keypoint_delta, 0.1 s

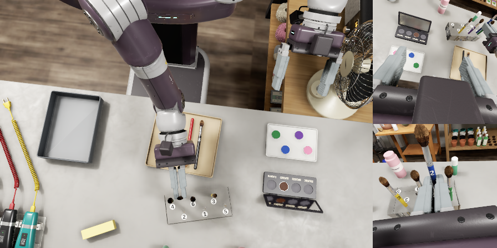R -17 780 0, 11 34 -93, -99 -1 -12, 8. L 246 638 225, -14 61 -78, -99 -11 9, 94. Camera 913, 0 98 22, 100 0 0

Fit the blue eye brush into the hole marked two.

R501500500492500499507500501 L500500500
